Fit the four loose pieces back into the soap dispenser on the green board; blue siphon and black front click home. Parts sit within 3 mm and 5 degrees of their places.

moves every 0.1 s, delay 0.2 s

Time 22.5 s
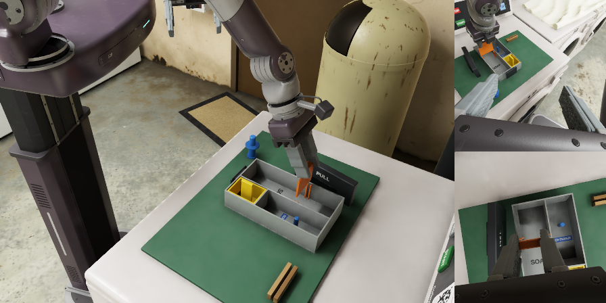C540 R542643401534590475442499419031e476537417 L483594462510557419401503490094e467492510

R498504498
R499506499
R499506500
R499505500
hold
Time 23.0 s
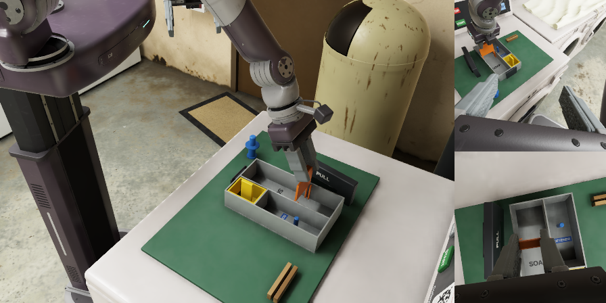C540 R542646400534590474442499419031e477540417 L483594462510557419401503490094e467492510

R499500500
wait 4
R499499499
hold
hold
hold
R499506500
R499514500
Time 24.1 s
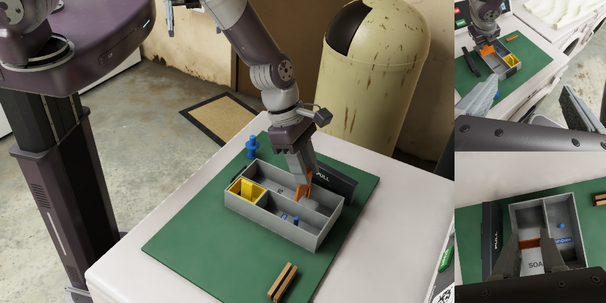C540 R542647400534590474442499419031e477540417 L483594462510557419401503490094e467492510

R499518500
R499518500
R498513500
R498508500
R499503500
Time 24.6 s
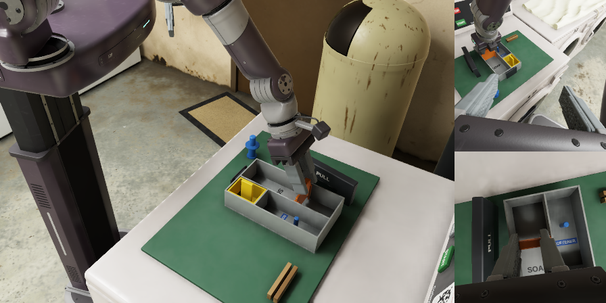C540 R541655400534590474442498419031e478548417 L483594462510557419401503490094e467492510

hold
R499499500
hold
R499499500500500500513
hold
hold
